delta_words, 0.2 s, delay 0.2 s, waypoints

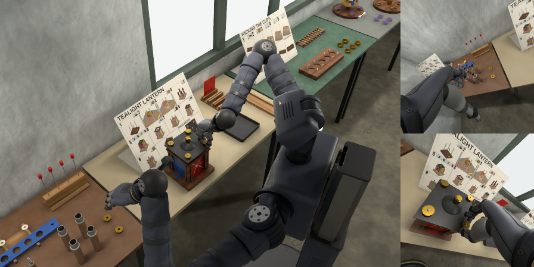R 19 1098 1068, 1 100 0, -58 1 81, 17, tips 16 30 124, 23 61 126, 7 63 125, -10 40 62, -21 40 56. L -205 939 640, 0 100 0, 90 0 -44, 96, tips 15 12 123, 21 -106 124, 4 -106 125, -13 -107 122, -28 -104 102. Base. Camera 1287, 0 70 71, 100 0 0

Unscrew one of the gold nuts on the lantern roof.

R up 1 ccw 48 close 14t500513497i499494498m499495498r500500497l500500497 L right 0 tipaway 0 B500500500
